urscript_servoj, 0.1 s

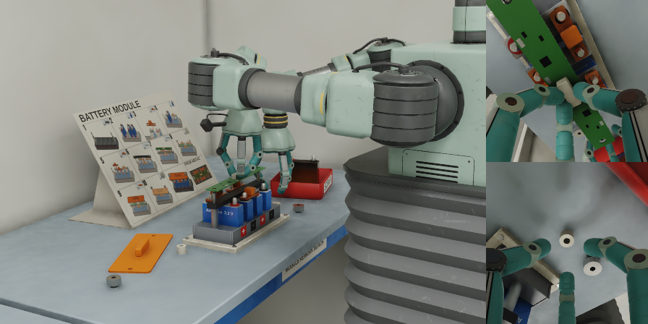R joints 93 32 -107 76 -110 90 -12, 589 -227 921, 0 1 -100, -88 -47 0, 40, tips 0 -28 146, 24 15 147, -25 14 147. L joints 93 3 -92 73 -126 107 45, 559 -44 999, 9 1 -100, 98 15 9, 9, tips 0 16 145, 7 -8 143, -7 -8 143. Torso joints 398. Base. Camera -409 1163 1392, 60 -76 -23, -79 -62 -2
servoj([1.6179, 0.5624, -1.8693, 1.3229, -1.9196, 1.5626, -0.2099]) # right
rq_move(183) # right
set_thumb([0.000, -0.028, 0.146]) # right
set_index([0.024, 0.015, 0.147]) # right
set_middle([-0.025, 0.014, 0.147]) # right
servoj([1.6205, 0.0504, -1.6014, 1.2679, -2.2032, 1.8612, 0.7783]) # left
rq_move(239) # left
set_thumb([0.000, 0.016, 0.145]) # left
set_index([0.007, -0.008, 0.143]) # left
set_middle([-0.007, -0.008, 0.143]) # left
set_torso([0.398])
set_base([0.000, 0.000, 0.0000])

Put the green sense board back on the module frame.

rq_move(182) # right
set_thumb([0.000, -0.027, 0.147]) # right
set_middle([-0.025, 0.015, 0.147]) # right
servoj([1.6094, 0.0511, -1.6048, 1.2684, -2.2086, 1.8513, 0.7840]) # left
rq_move(255) # left
set_thumb([0.000, 0.007, 0.141]) # left
set_index([0.003, -0.001, 0.139]) # left
set_middle([-0.002, -0.001, 0.139]) # left
set_base([0.000, 0.000, 0.0001])
